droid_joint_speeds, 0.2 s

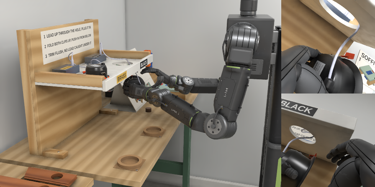R joints -4 28 -31 117 79 20 -49, 491 -81 189, 83 45 -32, 38 -4 93, 69, tips 13 -2 104, 17 80 106, 3 80 105, -11 81 102, -23 81 89. L joints 6 14 -29 106 18 -15 75, 527 -15 176, 35 -93 -13, -93 -32 -17, 75, tips 12 2 104, 18 -88 103, 3 -85 106, -11 -81 103, -23 -83 88. Torso joints 843. Base. Camera 106 1460 588, 25 -93 -28, -97 -26 -1

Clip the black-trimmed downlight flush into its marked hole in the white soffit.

[-0.15, -0.66, -0.05, -0.05, 0.12, 0.23, -1.03, 0.14, 0.000, 0.000, 0.000, 0.000, 0.000, 0.000, 0.000, 0.000, 0.000, 0.000, 0.000, 0.000, 0.000, 0.000, 0.000, 0.00, -0.01, 0.00, -0.01, -0.01, 0.00, 0.00, 0.25, 0.000, 0.000, 0.000, 0.000, 0.000, 0.000, 0.000, 0.000, 0.000, 0.000, 0.000, 0.000, 0.000, 0.000, 0.000, 0.001, 0.000, 0.000, 0.00]
